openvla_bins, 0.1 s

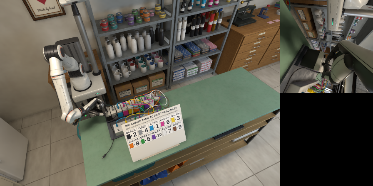R -259 140 1243, 89 28 36, -5 -73 68, 0, tips 23 53 154, 26 79 157, 9 64 89, -14 61 79, -31 59 72. Base. Camera 1960, -7 -68 -73

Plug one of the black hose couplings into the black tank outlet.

129 129 129 128 128 128 0 127 128 128 128 128 128 128 128 128 128 128 128 128 128 128 128 128 128
